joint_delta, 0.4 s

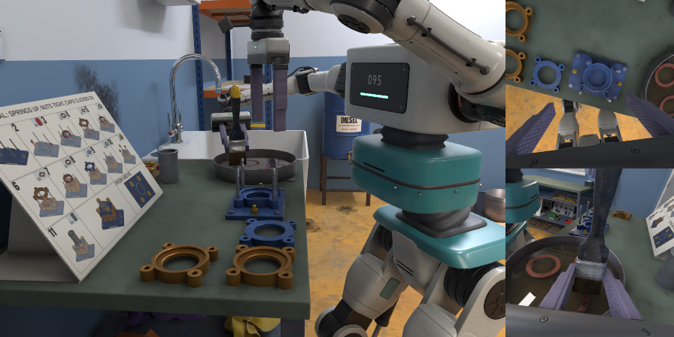R joints 109 96 -122 82 -26 90 -104, 347 -407 72, 12 90 -42, 99 -13 -1, 50. L joints 117 2 -85 84 -63 98 -95, 368 -61 204, 0 0 -100, 0 -100 0, 128. Torso joints 303. Base. Camera 648 726 331, -28 -92 -27, -95 30 -2

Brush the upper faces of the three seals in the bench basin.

R505645550610423532544490 L499500500498500500499500 B500500500
